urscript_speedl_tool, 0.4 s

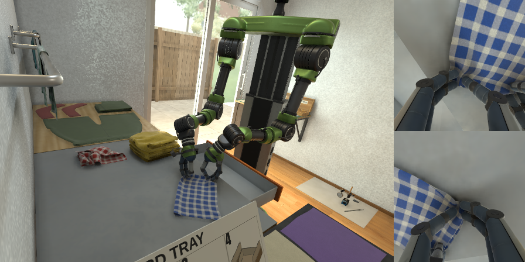R 15 545 833, 0 100 0, -47 0 88, 6, tips 0 -13 145, 12 9 146, -12 11 147. L 131 543 829, 0 100 0, -99 0 -11, 5, tips 0 13 146, 12 -9 147, -12 -10 147. Base. Camera 1382, 4 36 93, 99 -12 0

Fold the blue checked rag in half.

speedl(in_tool([0.000, 0.000, 0.000, 0.00, 0.00, 0.00]), a=5) # right
rq_move(255) # right
set_thumb([0.000, -0.001, -0.001]) # right
set_index([0.000, -0.010, 0.003]) # right
set_middle([0.000, -0.013, 0.001]) # right
speedl(in_tool([0.001, 0.003, -0.004, 0.00, 0.00, 0.00]), a=5) # left
rq_move(255) # left
set_thumb([0.000, 0.007, 0.000]) # left
set_index([0.000, 0.017, -0.001]) # left
set_middle([0.000, 0.016, -0.001]) # left
set_base([0.000, 0.000, 0.000])
